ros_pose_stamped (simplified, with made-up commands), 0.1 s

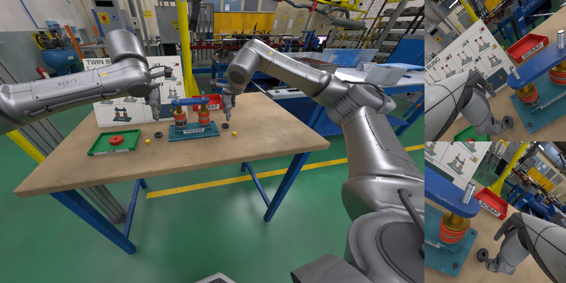R 658 -258 73, 0 0 -100, 98 -22 0, 29, tips 13 19 134, 16 82 136, 7 47 79, -11 43 70. L 679 19 117, 0 0 -100, -100 9 0, 39, tips 12 -13 134, 17 -88 135, 7 -47 79, -11 -44 70. Base. Camera 138 -27 371, 74 -24 -63, -30 -95 0
right_pose: {position: {x: 0.6578, y: -0.2584, z: 0.0733}, orientation: {x: -0.780, y: -0.626, z: -0.002, w: 0.001}}
right_gripper: {position: 0.0293}
right_thumb: {thumb_x: 0.0134, thumb_y: 0.0192, thumb_z: 0.1341}
right_index: {index_x: 0.0162, index_y: 0.0820, index_z: 0.1355}
right_middle: {middle_x: 0.0071, middle_y: 0.0473, middle_z: 0.0790}
right_ring: {ring_x: -0.0108, ring_y: 0.0430, ring_z: 0.0703}
left_pose: {position: {x: 0.6786, y: 0.0195, z: 0.1171}, orientation: {x: -0.675, y: 0.738, z: -0.001, w: 0.000}}
left_gripper: {position: 0.0386}
left_thumb: {thumb_x: 0.0124, thumb_y: -0.0129, thumb_z: 0.1337}
left_index: {index_x: 0.0166, index_y: -0.0885, index_z: 0.1354}
left_middle: {middle_x: 0.0071, middle_y: -0.0469, middle_z: 0.0793}
left_ring: {ring_x: -0.0108, ring_y: -0.0439, ring_z: 0.0703}
base: {forward: 0.0000, left: 0.0000, turn_left: 0.000}

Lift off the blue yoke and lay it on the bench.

right_pose: {position: {x: 0.6580, y: -0.2580, z: 0.0754}, orientation: {x: -0.780, y: -0.626, z: -0.001, w: 0.001}}
right_thumb: {thumb_x: 0.0135, thumb_y: 0.0187, thumb_z: 0.1341}
right_index: {index_x: 0.0163, index_y: 0.0822, index_z: 0.1355}
right_middle: {middle_x: 0.0071, middle_y: 0.0473, middle_z: 0.0796}
right_ring: {ring_x: -0.0108, ring_y: 0.0430, ring_z: 0.0712}
left_pose: {position: {x: 0.6771, y: -0.0080, z: 0.1588}, orientation: {x: -0.674, y: 0.738, z: -0.001, w: 0.001}}
left_gripper: {position: 0.0390}
left_thumb: {thumb_x: 0.0127, thumb_y: -0.0126, thumb_z: 0.1340}
left_index: {index_x: 0.0167, index_y: -0.0886, index_z: 0.1354}
left_middle: {middle_x: 0.0071, middle_y: -0.0467, middle_z: 0.0798}
left_ring: {ring_x: -0.0110, ring_y: -0.0434, ring_z: 0.0713}
base: {forward: 0.0000, left: 0.0001, turn_left: 0.000}
